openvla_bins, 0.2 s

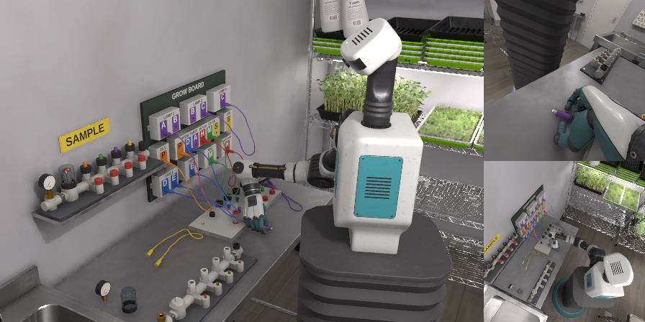R 86 253 1858, 32 89 33, -15 40 -91, 14, tips 18 26 106, 18 67 107, 6 44 74, -10 40 66, -22 39 59. Base. Camera 975, 0 -92 -40

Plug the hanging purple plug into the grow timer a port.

128 128 128 128 128 128 39 128 128 128 128 128 128 128 128 128 128 128 128 128 128 128 128 128 128
